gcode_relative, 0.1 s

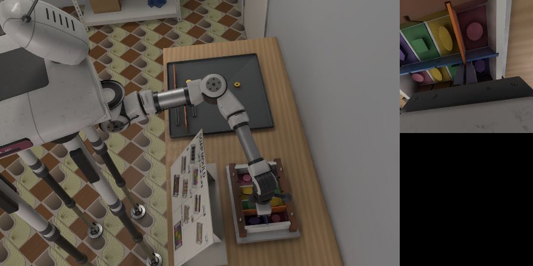R 617 -410 57, -1 1 -100, -29 -96 -1, 3. Base. Camera 297 -845 1336, 16 55 -82, 93 -37 -7

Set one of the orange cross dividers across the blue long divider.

G91 G1 X0.0 Y0.0 Z0.0 A0.0 B0.0 C0.0 S12.7
